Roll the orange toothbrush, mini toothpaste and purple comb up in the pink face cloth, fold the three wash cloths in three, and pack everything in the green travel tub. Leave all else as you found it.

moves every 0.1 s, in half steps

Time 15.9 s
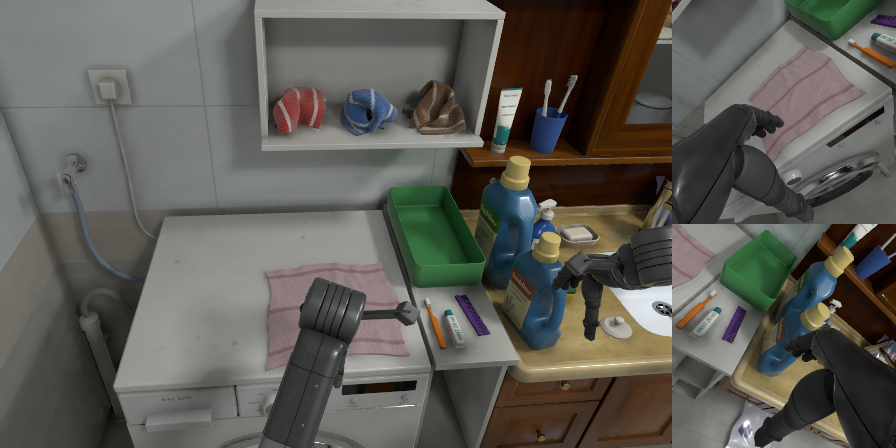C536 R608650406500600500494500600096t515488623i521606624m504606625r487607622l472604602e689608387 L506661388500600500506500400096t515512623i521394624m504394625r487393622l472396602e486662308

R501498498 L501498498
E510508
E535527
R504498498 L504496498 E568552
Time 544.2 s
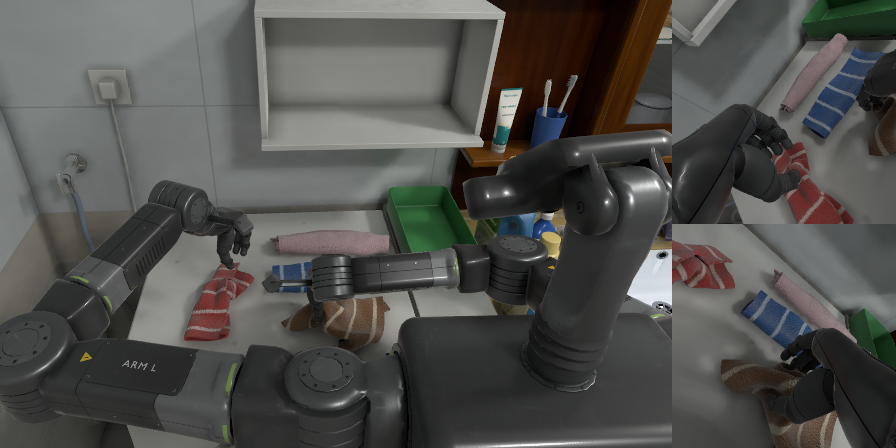C536 R497684435499600508489492599051t516518625i521590626m503577628r488584623l472587610e581633410 L457655440503600507467508406026t515474624i521433626m504432625r488432622l472430609e422616341

Rm501519498r500510499
Rt499490499m500509498l500503499
Rt500499500l500503499
hold
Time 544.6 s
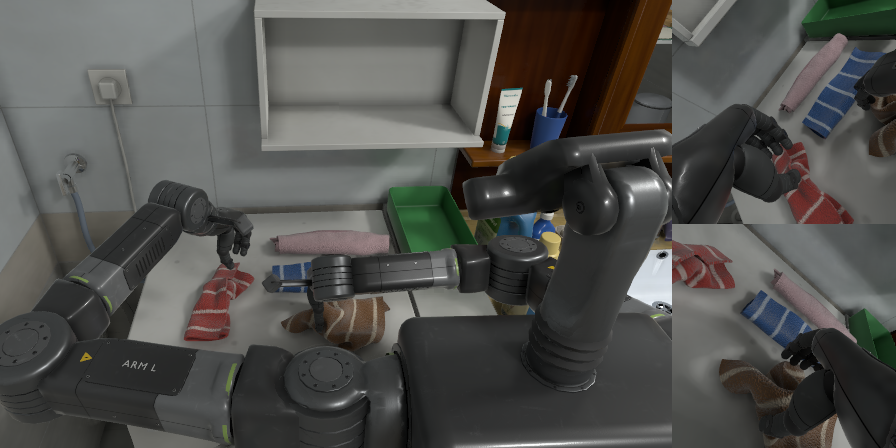C536 R497684435499600508490492599075t515501624i521591625m504592625r487592621l472594608e581633410 L457655440503600507467508406026t515474624i521433626m504432625r488432622l472430609e422616341

Rm500501500
R501498498
hold
R501500498
R501500498
hold
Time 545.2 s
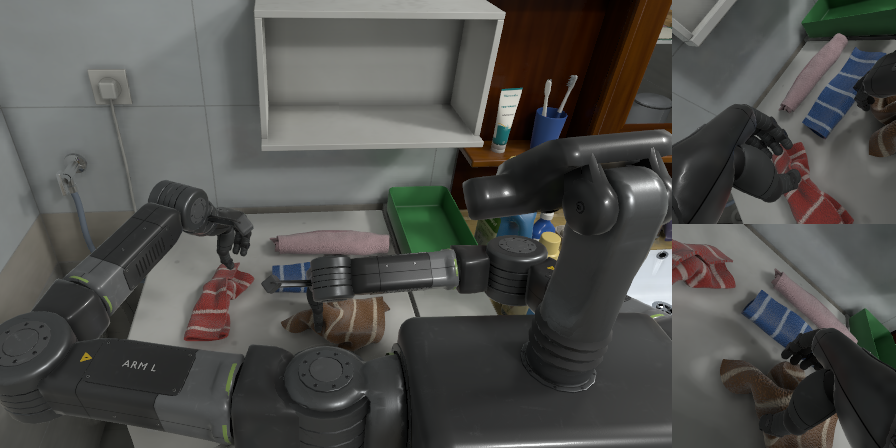C536 R497684435499600508490492599075t515502624i521591625m504592625r487592621l472594607e580634410 L457655440503600507467508406026t515474624i521433626m504432625r488432622l472430609e422616341

R501498498
R500498500
hold
R501498498
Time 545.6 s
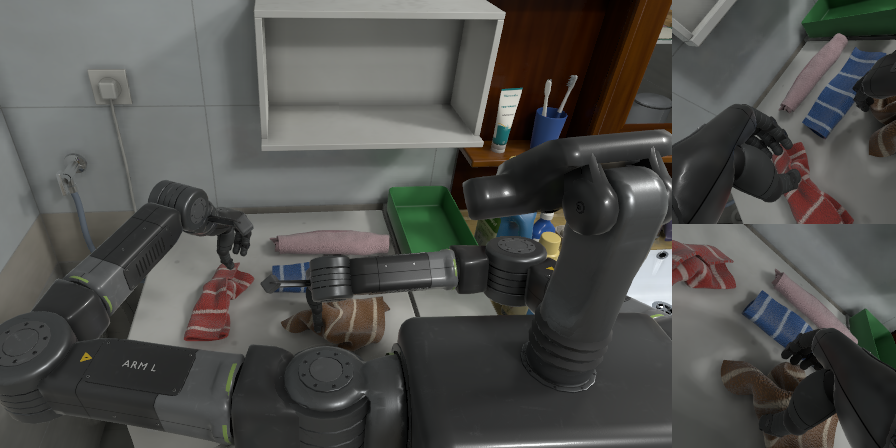C536 R497684435499600508490492599075t515502624i521591625m504592625r487592621l472594607e580634410 L457655440503600507467508406026t515474624i521433626m504432625r488432622l472430609e422616341

R499500498
hold
hold
R501498498
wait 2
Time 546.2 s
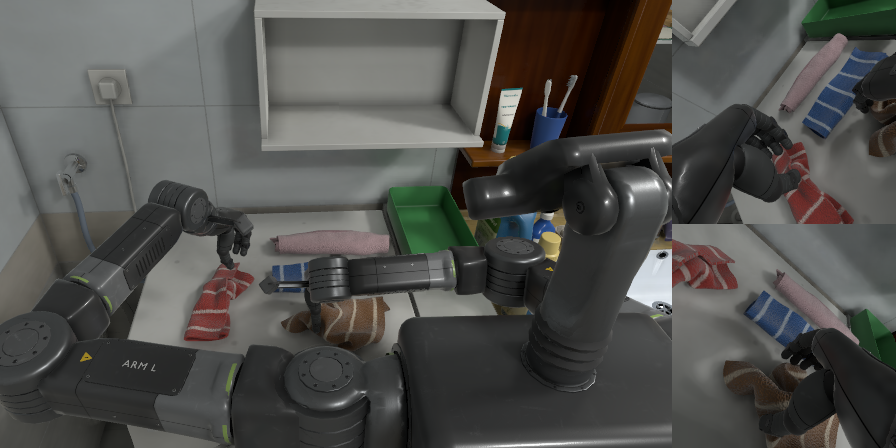C536 R496685435499600508489492599075t515502624i521591625m504592625r487592621l472594607e579634409 L457655440503600507467508406026t515474624i521433626m504432625r488432622l472430609e422616341

hold
R504490499
R507480498
R509464498
R511450499
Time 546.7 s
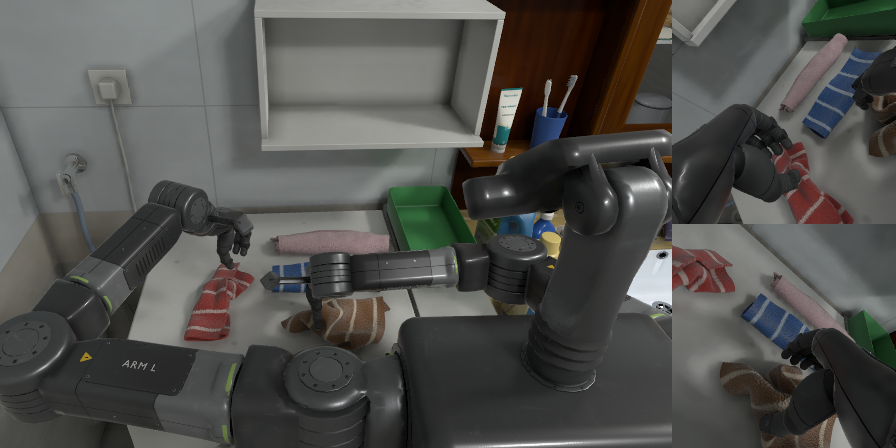C536 R497681435499600508489492599075t515502624i521591625m504592625r487592621l472594607e580632410 L457655440503600507467508406026t515474624i521433626m504432625r488432622l472430609e422616341

R515440500
R519436499
R529444499500498500500e521468514
R537456499e533460517
